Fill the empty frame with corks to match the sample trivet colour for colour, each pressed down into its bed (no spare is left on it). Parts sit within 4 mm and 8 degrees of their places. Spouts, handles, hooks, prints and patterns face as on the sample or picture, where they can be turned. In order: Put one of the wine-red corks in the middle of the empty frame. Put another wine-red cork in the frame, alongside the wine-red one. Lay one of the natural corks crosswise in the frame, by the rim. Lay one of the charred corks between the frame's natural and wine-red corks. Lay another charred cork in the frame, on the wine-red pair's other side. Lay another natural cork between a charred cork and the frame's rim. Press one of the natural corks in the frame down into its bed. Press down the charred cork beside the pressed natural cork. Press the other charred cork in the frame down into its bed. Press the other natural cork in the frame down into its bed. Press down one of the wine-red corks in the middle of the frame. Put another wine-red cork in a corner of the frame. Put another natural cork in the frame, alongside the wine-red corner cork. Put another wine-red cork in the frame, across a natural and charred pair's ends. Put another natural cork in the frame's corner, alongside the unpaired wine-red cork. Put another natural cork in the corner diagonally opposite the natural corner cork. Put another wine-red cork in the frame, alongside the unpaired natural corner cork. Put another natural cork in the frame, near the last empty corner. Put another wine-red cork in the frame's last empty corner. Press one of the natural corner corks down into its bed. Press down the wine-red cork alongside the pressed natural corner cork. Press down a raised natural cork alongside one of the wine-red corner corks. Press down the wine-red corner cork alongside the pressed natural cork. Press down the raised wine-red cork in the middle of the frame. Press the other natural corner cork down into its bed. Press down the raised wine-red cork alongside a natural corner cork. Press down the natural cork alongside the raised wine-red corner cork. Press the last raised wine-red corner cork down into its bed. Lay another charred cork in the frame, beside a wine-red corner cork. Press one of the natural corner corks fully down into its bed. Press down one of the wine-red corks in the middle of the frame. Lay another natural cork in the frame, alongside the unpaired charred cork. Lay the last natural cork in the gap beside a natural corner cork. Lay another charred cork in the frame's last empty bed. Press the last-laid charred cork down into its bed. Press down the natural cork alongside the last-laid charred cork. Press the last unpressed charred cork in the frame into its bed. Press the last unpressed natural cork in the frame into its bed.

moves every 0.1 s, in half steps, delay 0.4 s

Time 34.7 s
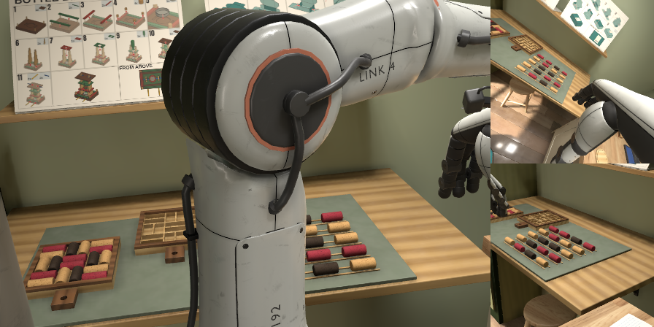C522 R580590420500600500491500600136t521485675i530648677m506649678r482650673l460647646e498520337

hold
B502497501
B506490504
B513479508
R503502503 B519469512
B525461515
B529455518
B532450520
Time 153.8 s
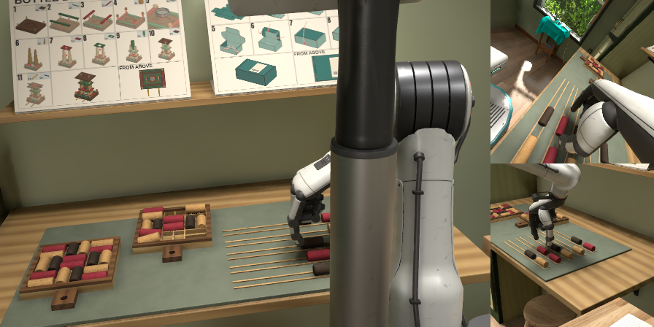C522 R532641495500600501401500487041t522523677i522609678m509562606r486557594l470556585e552544406

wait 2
R501522498t500506500i500495500
R501544498i500490500
R499542497t500506500i500495500
R500524500t500505500i500496500
R501510498t499500500i499500500
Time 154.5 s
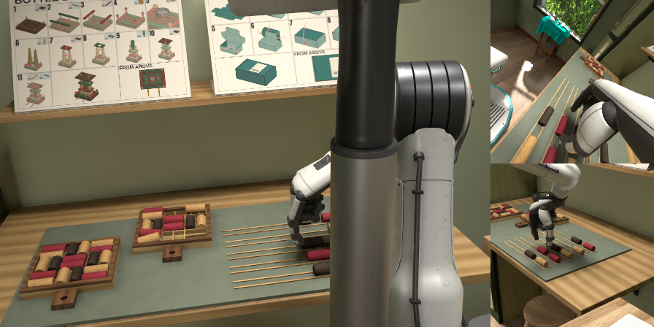C522 R532641495500600501401500487041t522524677i522609678m509562606r486557594l470556585e552544407

Rt501510498i501489498m500500498r500500498l501500498
Rt502525494i503474494m500499495r500500496l501500496
R501496498t503538489i505463489r500500496
R501478498t503534490i504467490m500500495r500500496l501501496
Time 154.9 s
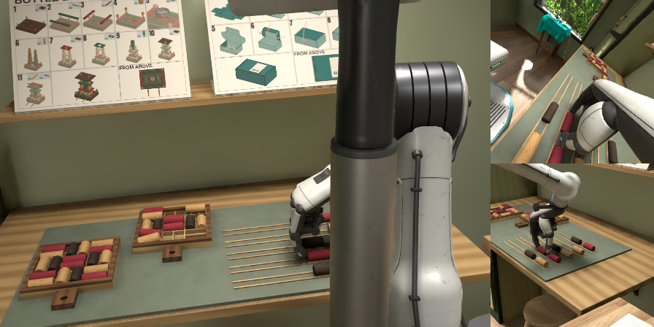C522 R532649495500600500401500487030t521531677i522602678m509562606r486557594l470556585e553545409

R497458501t503532491i504470491m500500495r500500496l501501496
R483446511502500501500t502527493i503474493r500500496
R465446521504500499500t502523495i503477495m500500496r500501496l500501497
R441458538506500500500t502520496i502481496m500500496r500501496l500501497
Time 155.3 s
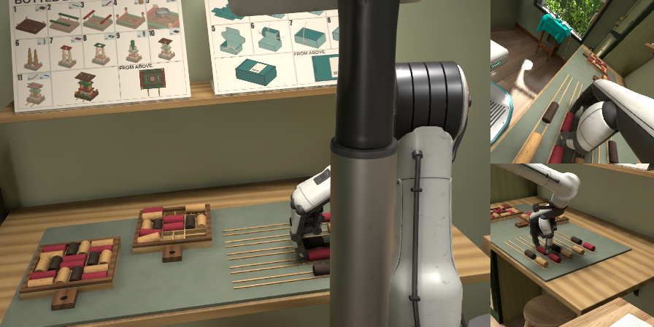C522 R532648495500600501401500487026t521533676i522599677m509561600r486557589l470556581e553545409

R424474551508502501500t501516497i501483497m500500496r500501496l500501497
R415492559508502503500t501513498i501487497m500500496r499501496l500501497
R413496558508500503500t501510498i501489498m500501497l500501497
R415500559508500503500t500508499i501492499r499502498
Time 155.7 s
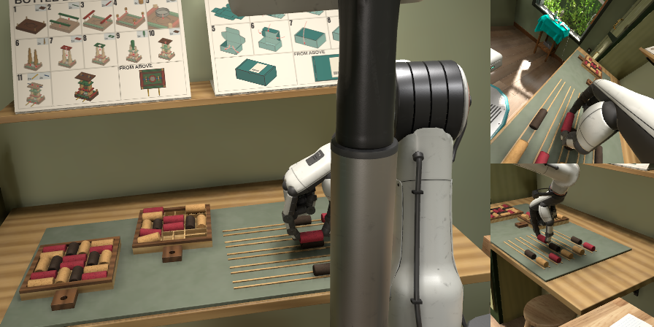C522 R526638499500600503401500487026t521533676i522600678m509561595r486558585l470557577e552544407

R413500558509502503500t501506499i501494499m500502498l500501499
R413500558509502503500i501495499m500502499r500502499
R412498560511502504500t501505499i501496499m500501501r500501501l500500501
R414498560511502504500t500505499m500500503r500500502l501499502
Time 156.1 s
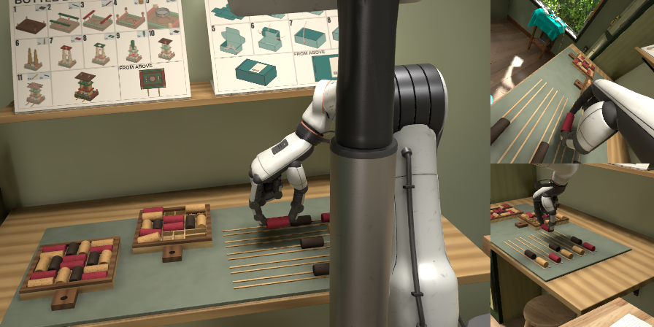C522 R505636513500600507401501488028t521532676i521600678m509562590r486559580l469559573e547548417

R415500559510502502500t500508499i501492499m500499502r500500501
R413500558510500502500t500513498i501487498l501500500
R413500558511500504500t501516497i502484496m500500498r500501499
R423502555511502504500t501514497i502485496m500501498r500501498
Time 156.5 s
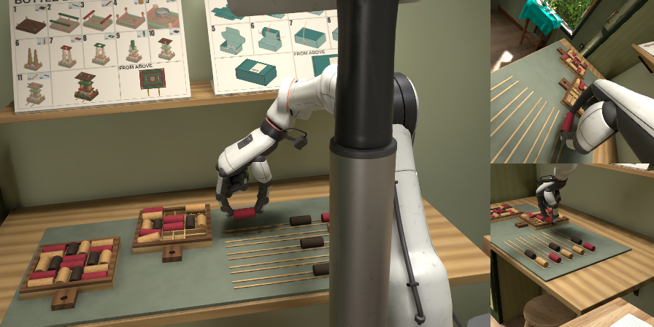C522 R488636525499599512401500489029t522532676i522601678m509564590r486560580l469559573e542551425

R432504548509502503500t501512498i501488498m500501498l500500499
R446504538t501511498i501489498
R463504527507500505500t501515497i501486497
R482502515t501513497i502487497r499501499
